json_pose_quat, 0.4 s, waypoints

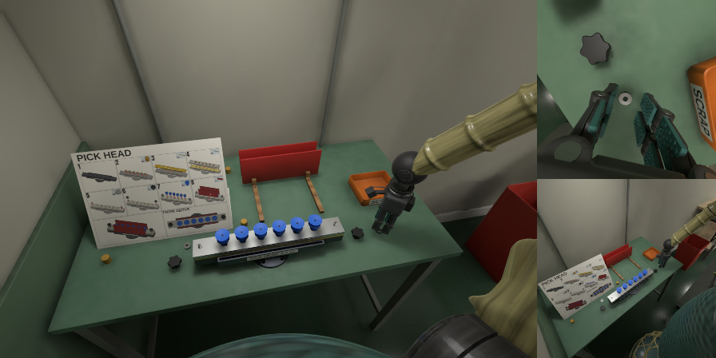R 456 -558 898, 0 0 -100, 64 -77 0, 36. Base. Head -22 44. Camera 128 -34 1576, 67 -27 -70, -38 -93 0
{"arm": {"position": [0.456, -0.558, 0.898], "rotation": [0.000, 0.940, 0.342, 0.001], "gripper": 0.036}, "base": [0.000, 0.000, 0.000], "head": [-0.384, 0.768]}

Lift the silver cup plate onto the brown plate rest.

{"arm": {"position": [0.458, -0.543, 0.976], "rotation": [-0.002, 0.935, 0.354, 0.000], "gripper": 0.041}}
